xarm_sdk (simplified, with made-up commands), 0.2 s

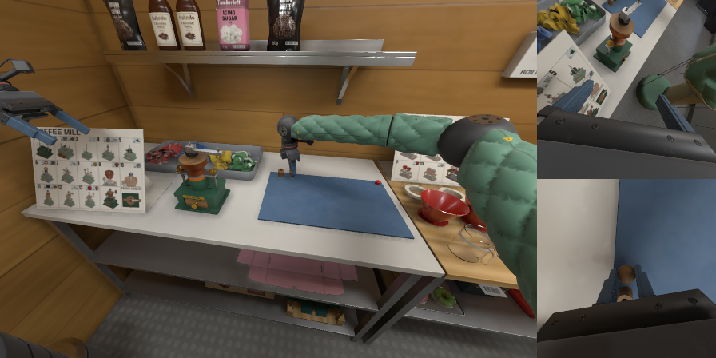R 851 66 43, 7 -16 -98, -92 -39 0, 28. L 471 635 311, 19 -67 -72, -89 -42 15, 110. Camera 145 25 487, 80 18 -58, 22 -98 0
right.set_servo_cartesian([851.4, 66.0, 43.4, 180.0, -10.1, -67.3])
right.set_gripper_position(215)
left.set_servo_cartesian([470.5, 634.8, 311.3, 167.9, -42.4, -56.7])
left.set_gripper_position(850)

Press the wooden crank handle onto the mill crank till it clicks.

right.set_servo_cartesian([850.5, 66.4, 49.7, 180.0, -10.1, -67.3])
right.set_gripper_position(131)
left.set_servo_cartesian([470.4, 634.8, 311.4, 167.9, -42.3, -56.7])
